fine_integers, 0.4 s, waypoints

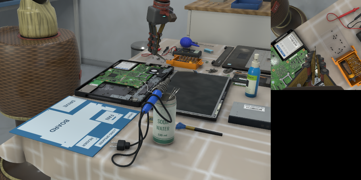R 525 -107 79, -11 16 -98, 84 54 -1, 3. Base. Camera 417 -1443 457, 2 92 -39, 100 -2 1
52467,-10688,7927,-14278,-25951,-1334,307,0,0,0

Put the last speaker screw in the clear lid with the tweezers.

51967,-1846,7041,-8506,-29101,-407,31,0,-13,1
